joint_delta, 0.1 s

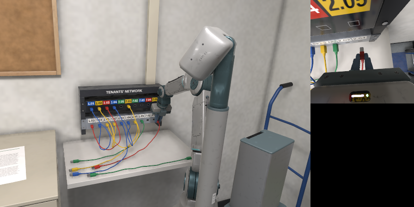R joints 48 26 32 92 -17 41 6, 618 -246 137, 40 -12 -91, -31 -95 -1, 13. Torso joints 373. Base. Camera -416 627 660, 74 -61 -30, -62 -78 5

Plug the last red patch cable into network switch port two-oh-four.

R495517500483495502488487 B500500500
